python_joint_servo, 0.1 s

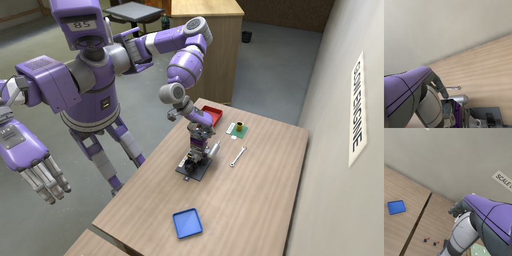R joints 28 112 22 105 105 -72 23, 447 -381 385, 0 0 -100, 100 0 0, 96, tips 15 -12 123, 21 106 124, 4 106 125, -13 107 122. L joints 138 25 -117 111 72 -86 123, 512 96 160, 0 0 -100, -79 -61 0, 4, tips 16 -33 106, 18 -60 107, 6 -44 66, -10 -42 58. Torso joints 441. Base. Camera 876 -425 796, -46 58 -68, 79 61 -1
right.servo_j([0.492, 1.955, 0.379, 1.828, 1.829, -1.262, 0.399])
right.gripper.move(0.096)
right.move_thumb(0.015, -0.012, 0.123)
right.move_index(0.021, 0.106, 0.124)
right.move_middle(0.004, 0.106, 0.125)
right.move_ring(-0.013, 0.107, 0.122)
left.servo_j([2.415, 0.439, -2.050, 1.940, 1.259, -1.499, 2.153])
left.gripper.move(0.004)
left.move_thumb(0.016, -0.033, 0.106)
left.move_index(0.018, -0.060, 0.107)
left.move_middle(0.006, -0.044, 0.066)
left.move_ring(-0.010, -0.042, 0.058)
torso.move(0.441)
base.move(0.000, 0.000, 0.000)

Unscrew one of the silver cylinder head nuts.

right.servo_j([0.491, 1.956, 0.379, 1.828, 1.828, -1.261, 0.399])
left.servo_j([2.442, 0.603, -2.081, 2.052, 1.110, -1.216, 1.734])
left.move_thumb(0.017, -0.033, 0.106)
left.move_index(0.018, -0.061, 0.107)
left.move_middle(0.006, -0.043, 0.072)
left.move_ring(-0.010, -0.041, 0.064)
